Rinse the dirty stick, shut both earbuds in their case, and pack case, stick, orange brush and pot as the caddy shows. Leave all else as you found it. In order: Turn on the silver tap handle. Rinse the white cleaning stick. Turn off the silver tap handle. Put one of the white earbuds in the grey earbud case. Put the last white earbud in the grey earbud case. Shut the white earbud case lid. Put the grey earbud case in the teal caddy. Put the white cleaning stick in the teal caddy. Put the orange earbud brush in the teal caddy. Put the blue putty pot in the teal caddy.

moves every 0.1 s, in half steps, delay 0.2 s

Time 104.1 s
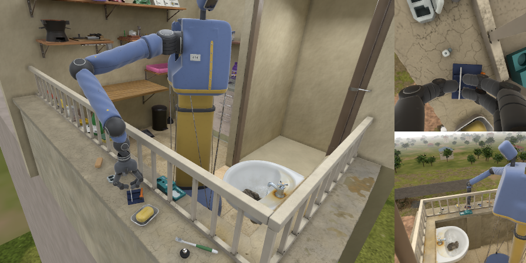C526 R425704499507600503595493532006t500485659i515513660m485514660e356567569

hold
hold
hold
hold
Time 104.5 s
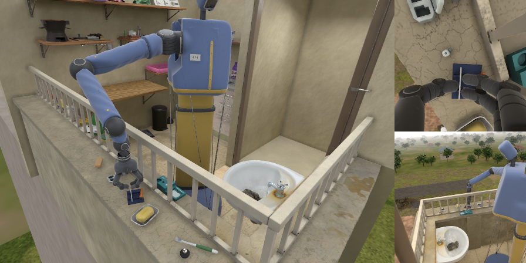C526 R425704499507600503595493532006t500485659i515513660m485514660e356567569

hold
hold
hold
hold
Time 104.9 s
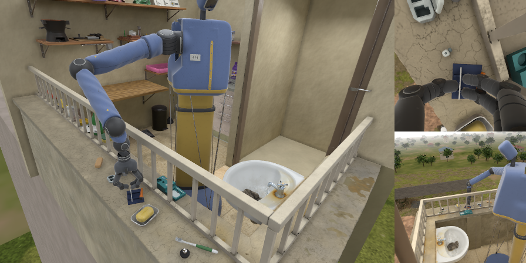C526 R425704499507600503595493532006t500485659i515513660m485514660e356567569

hold
hold
hold
hold
